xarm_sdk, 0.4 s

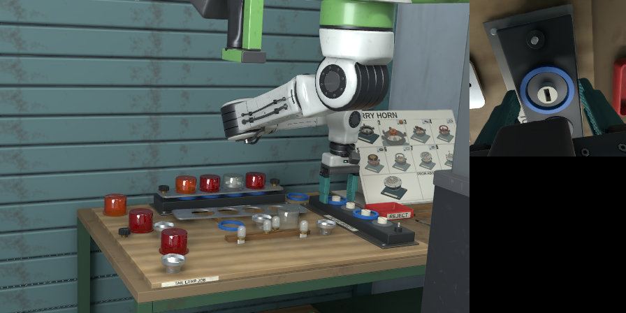R 733 -259 56, 3 0 -100, 0 -100 0, 77. Base. Camera -745 737 511, 89 -41 -20, -41 -91 5
arm.set_servo_cartesian([732.9, -259.5, 56.3, 180.0, -1.6, -0.2])
arm.set_gripper_position(694)
base.move(0.0, 0.0, 0.0)

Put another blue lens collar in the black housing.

arm.set_servo_cartesian([736.4, -259.1, 81.0, 180.0, -1.6, -0.2])
base.move(0.2, 0.1, 0.0)
